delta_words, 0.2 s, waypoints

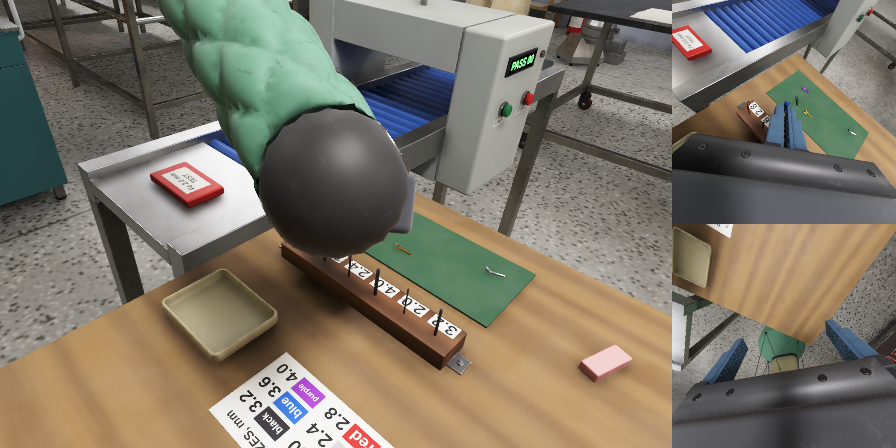R -267 151 152, 0 100 0, -8 0 -100, 110. L 27 266 401, 11 60 79, 99 -1 -13, 3. Camera 365, 3 58 81, 100 -4 0

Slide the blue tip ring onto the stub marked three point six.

R left 1 tipaway 0 L left 20 down 9 near 5 tipaway 10 cw 17 tipright 3 close 3
